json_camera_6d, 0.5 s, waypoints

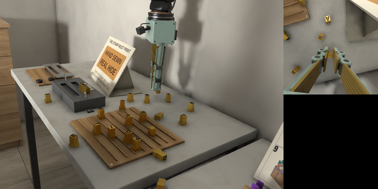R 54 -42 981, -5 93 37, -20 -37 91, 15. Camera 369, 6 -93 -36
{"arm": {"position": [0.054, -0.042, 0.981], "rotation": [-0.979, 0.029, -0.203, -0.199, -0.370, 0.908], "gripper": 0.015}}

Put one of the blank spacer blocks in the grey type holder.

{"arm": {"position": [-0.008, -0.082, 0.914], "rotation": [-0.996, -0.082, 0.047, 0.074, -0.359, 0.930], "gripper": 0.000}}
